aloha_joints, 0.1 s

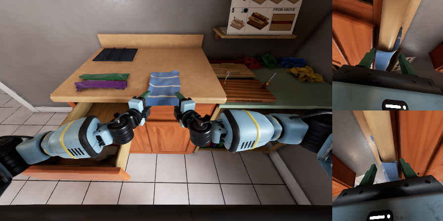R joints 106 33 -102 118 -11 -69 11, 589 -52 892, 93 28 -22, -23 -1 -97, 64. L joints 89 40 -81 119 -13 -60 -5, 595 83 895, 93 -31 -21, 22 -1 98, 65. Torso joints 358. Base. Head 0 49. Camera 209 0 1257, 66 0 -75, 0 -100 0
[1.545, 0.692, -1.421, 2.077, -0.220, -1.047, -0.087, 0.59, 1.847, 0.577, -1.774, 2.055, -0.188, -1.209, 0.188, 0.59, 0.358, 0.000, 0.000, 0.000, 0.001, 0.848]

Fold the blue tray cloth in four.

[1.545, 0.692, -1.421, 2.078, -0.220, -1.047, -0.087, 0.56, 1.847, 0.578, -1.774, 2.055, -0.188, -1.210, 0.188, 0.56, 0.358, 0.000, 0.000, 0.000, 0.003, 0.848]
